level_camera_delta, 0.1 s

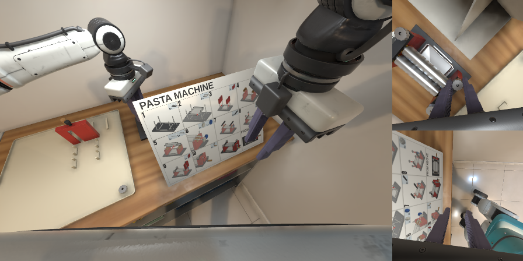R 136 263 158, 0 100 0, 33 0 -94, 37. L -203 377 359, 0 100 0, -22 0 -98, 24. Base. Camera 494, 0 80 61, 100 0 0

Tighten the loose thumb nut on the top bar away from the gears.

R500500500 L500500500500501500512 B500500500
